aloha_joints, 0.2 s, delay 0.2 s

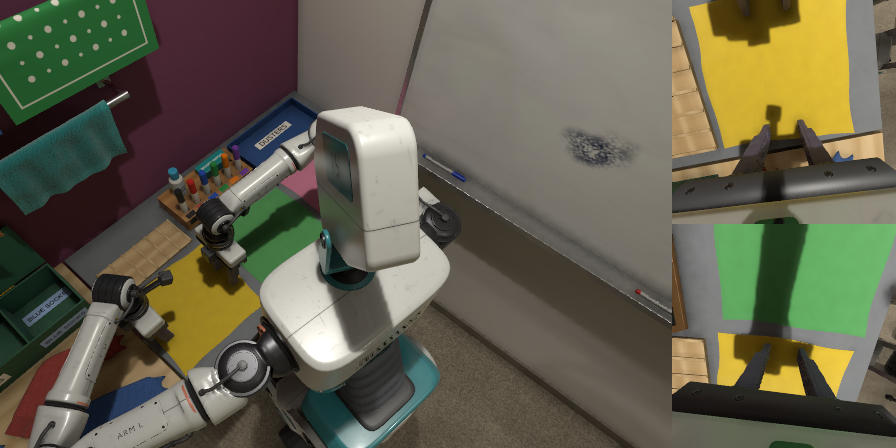R joints 100 -8 -100 88 -80 76 -5, 353 130 767, 0 6 -100, -99 -15 0, 50. L joints 96 85 -97 131 -88 85 -36, 323 330 767, 1 -7 -100, -99 -15 0, 50. Torso joints 206. Base. Camera -144 276 1799, 36 -39 -85, -63 -77 8
[1.668, 1.490, -1.693, 2.282, -1.538, 1.484, -0.631, 0.39, 1.742, -0.132, -1.751, 1.528, -1.388, 1.320, -0.090, 0.39, 0.206, 0.000, 0.000, 0.000]

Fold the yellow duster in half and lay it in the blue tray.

[1.648, 1.484, -1.705, 2.278, -1.558, 1.462, -0.630, 0.39, 1.732, -0.135, -1.760, 1.522, -1.394, 1.314, -0.093, 0.39, 0.206, 0.000, 0.000, 0.000]
